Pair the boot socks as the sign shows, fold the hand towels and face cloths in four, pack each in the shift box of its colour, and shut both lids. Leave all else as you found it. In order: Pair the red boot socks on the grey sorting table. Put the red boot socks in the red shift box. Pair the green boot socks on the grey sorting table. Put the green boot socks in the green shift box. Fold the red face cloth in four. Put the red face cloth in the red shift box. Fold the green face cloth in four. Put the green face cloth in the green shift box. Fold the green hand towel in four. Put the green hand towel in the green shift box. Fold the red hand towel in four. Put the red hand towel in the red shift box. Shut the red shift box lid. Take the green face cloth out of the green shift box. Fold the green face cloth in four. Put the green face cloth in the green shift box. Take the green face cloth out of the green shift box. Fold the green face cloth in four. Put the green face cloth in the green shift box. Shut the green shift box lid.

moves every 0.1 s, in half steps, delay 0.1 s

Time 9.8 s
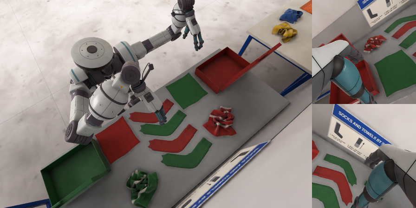C565 R488678329500600499559499419119t521487652i530630654m506630655e388685303 L548695464500600500441500581119t521514652i530370654m506370654e524736544

B505532502
B505529501
B504526501
B503524501
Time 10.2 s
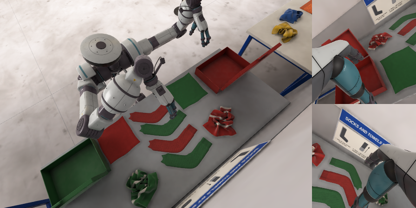C565 R500678336500600499559499420119t521487652i530630654m506630655e400684309 L560695472500600500441500581119t521514652i530370654m506370654e535737551

B503522501
B503519500
B502516500
B502514501
